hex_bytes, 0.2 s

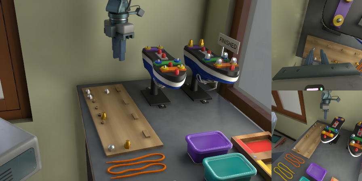R -49 319 917, 1 100 1, 65 0 -76, 23. Base. Camera 1229, 1 44 90, 100 -3 0

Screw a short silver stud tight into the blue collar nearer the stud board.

6EB75F9AA7FA7E97CEC96800800800
